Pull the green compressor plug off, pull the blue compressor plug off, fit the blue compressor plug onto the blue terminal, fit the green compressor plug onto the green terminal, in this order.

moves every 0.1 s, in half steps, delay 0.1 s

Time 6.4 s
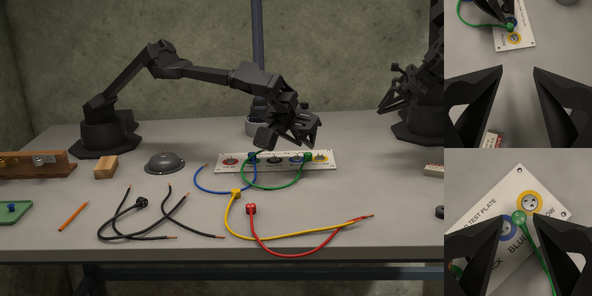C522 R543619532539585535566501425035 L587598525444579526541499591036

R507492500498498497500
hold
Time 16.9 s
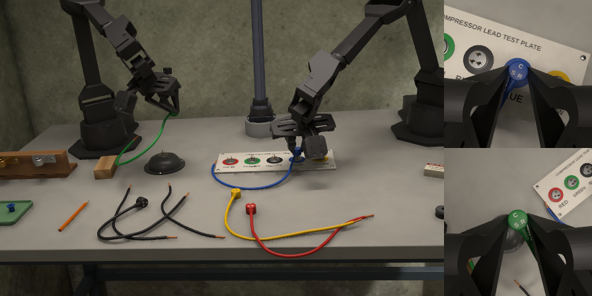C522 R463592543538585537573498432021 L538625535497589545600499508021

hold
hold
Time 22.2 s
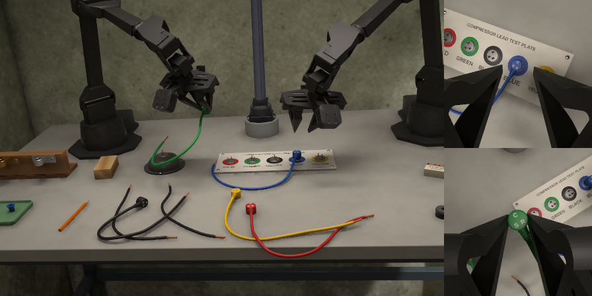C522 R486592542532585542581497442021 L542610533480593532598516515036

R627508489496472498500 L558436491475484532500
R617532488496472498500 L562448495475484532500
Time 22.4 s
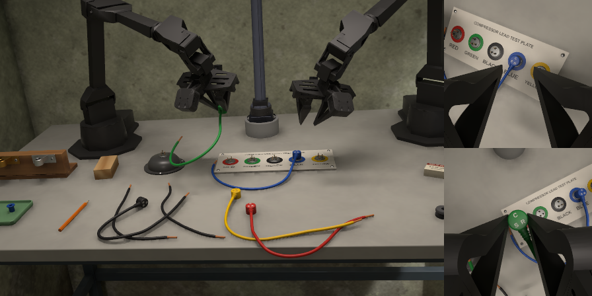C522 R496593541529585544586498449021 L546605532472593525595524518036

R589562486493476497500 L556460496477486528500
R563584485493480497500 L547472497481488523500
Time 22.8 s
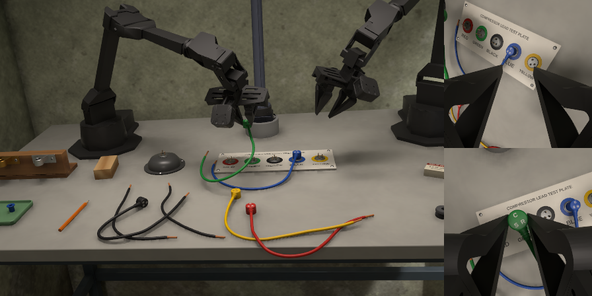C522 R509605539522586546592498460021 L555601532460591513590537521036

R508568493
R503554493501500497500
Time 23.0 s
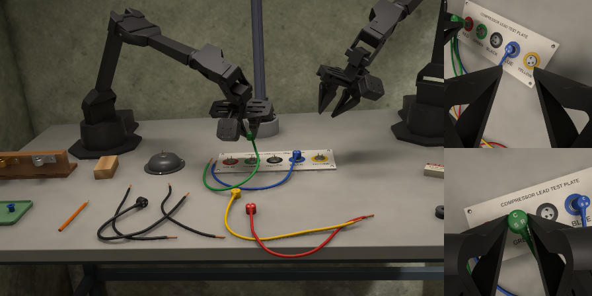C522 R510613539521586546592498461021 L556601532458590511590539522036

R501534495501502497500
R501518495
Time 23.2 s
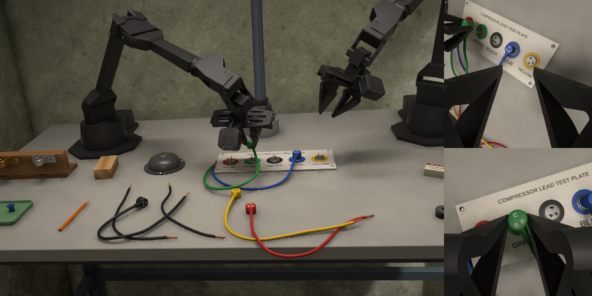C522 R510618539521586546592498462021 L556601532458590511589539522036

hold
hold
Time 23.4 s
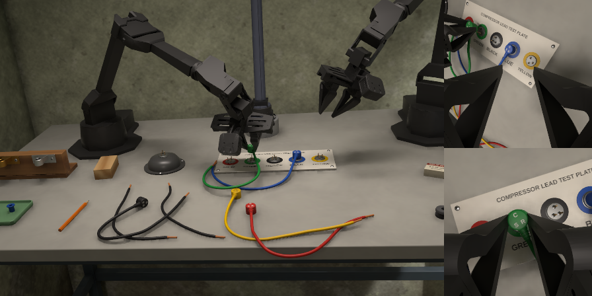C522 R510620539521586547592498461021 L556601532458590511589539522036

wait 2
R504492491498500497500
R505496490496498498500
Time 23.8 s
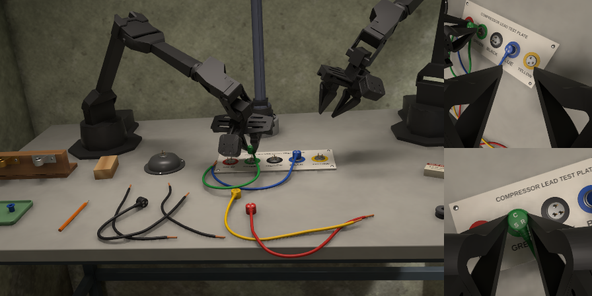C522 R510620539521586547592498461021 L556601532458590511589539522036

R504500491
R503502493496498498500
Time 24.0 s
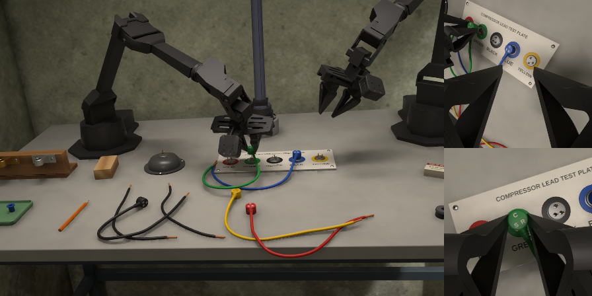C522 R510621539521586547592499461021 L556601532458590511589539522036

R503502493498498497500
R502502496
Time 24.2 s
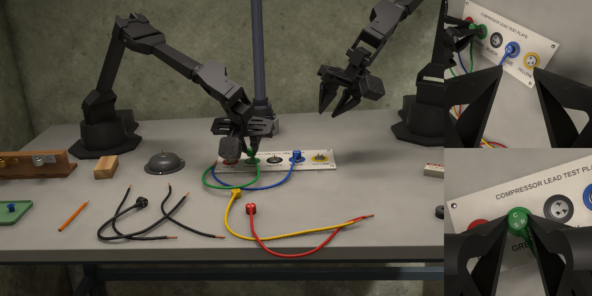C522 R509622538520586546592499462021 L556601532458590511589539522036

R502502496
R501500497500500500500
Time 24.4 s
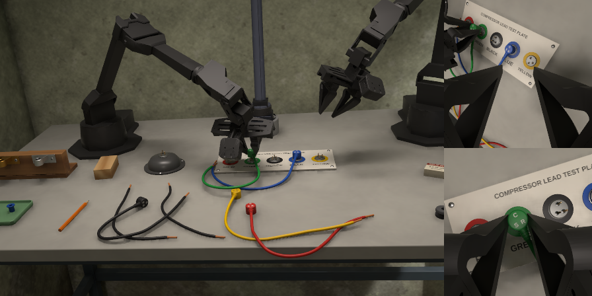C522 R510622538521586546592498462021 L556601532458590511589539522036

hold
hold
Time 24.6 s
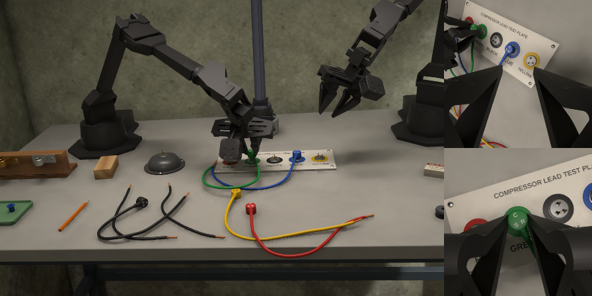C522 R510623538521586547592498462021 L556601532458590511589539522036

R493516497503502501500
R485530495505502501500
R485526495505502492500
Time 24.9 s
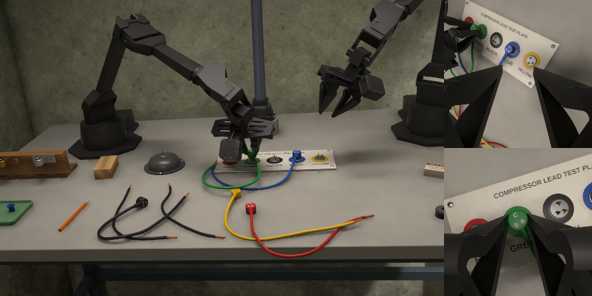C522 R510623538521586547592498462021 L556601532458590511589539522036

R485516495501502486500
R485512495499502487500
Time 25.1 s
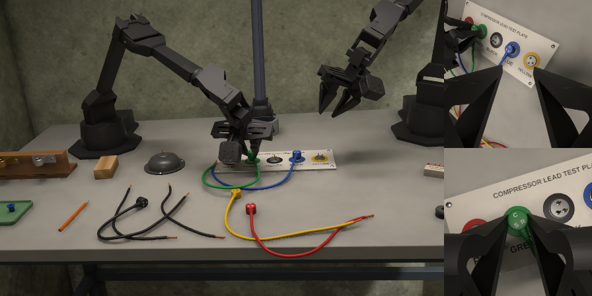C522 R510623538523584548592497461021 L556601532458590511589539522036

R485514495498500497500
R489522497499498514500
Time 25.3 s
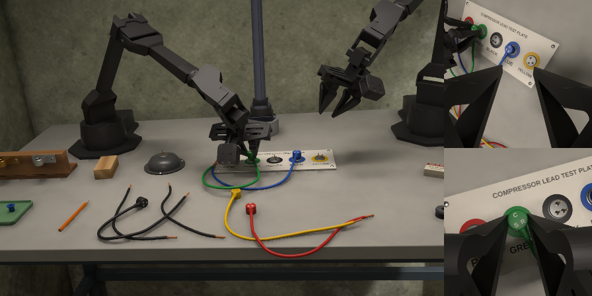C522 R510623538528583548592492461021 L556601532458590511589539522036

R490532499499498529500
R490534499500498535500
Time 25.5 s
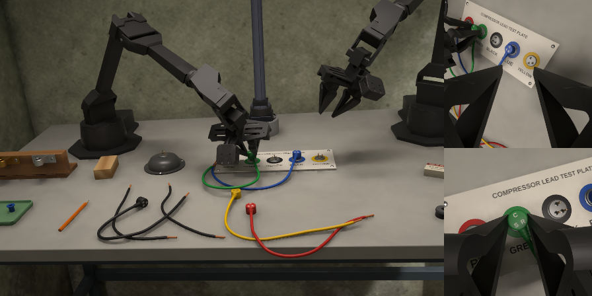C522 R510623538529583548591491460021 L556601532458590511589539522036

R489532497497496530500
R485528495497498511500
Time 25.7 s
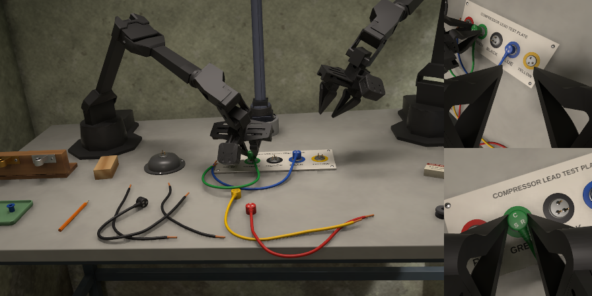C522 R510624538522584549592499460021 L556601532458590511589539522036

R482526494497498490500
R480524494497500483500
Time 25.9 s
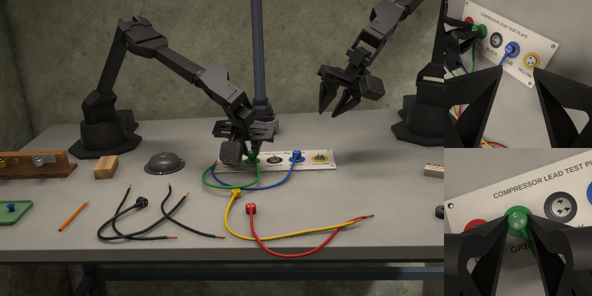C522 R510624538519585549592502461021 L556601532458590511589539522036

R481526495499500487500
R484532496500500507500
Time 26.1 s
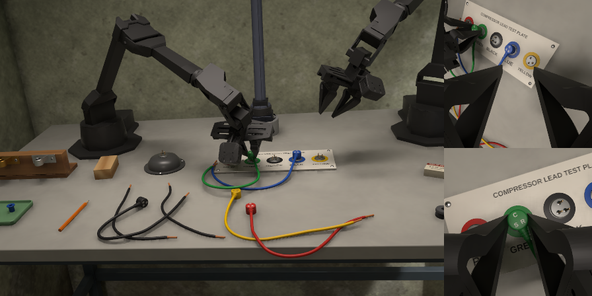C522 R510624538524584548592496461021 L556601532458590511589539522036

R486540499501498525500
R487540498499498533500
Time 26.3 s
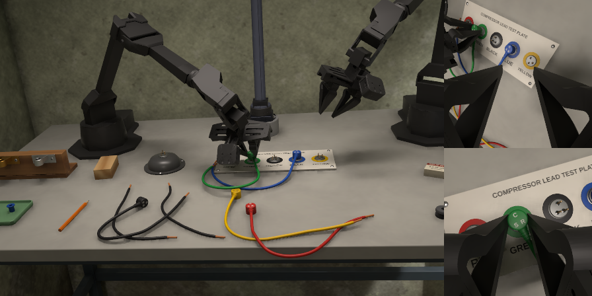C522 R510624538527583548592493460021 L556601532458590511589539522036

R487540498497496530500
R484534496497498511500
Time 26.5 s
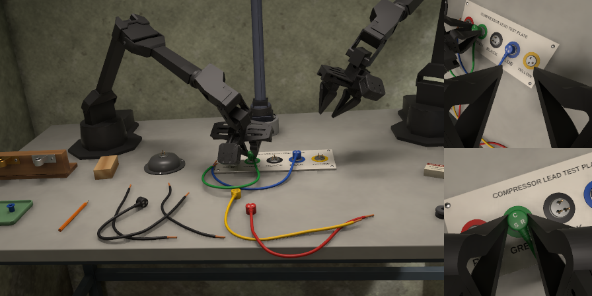C522 R510624538522584549592499460021 L556601532458590511589539522036

R480526494498498492500
R480526494498500485500
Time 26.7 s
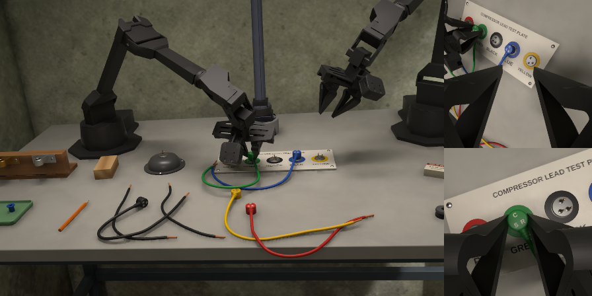C522 R510624538518585549592503461021 L556601532458590511589539522036

R479528496500500488500
R483534499500500507500
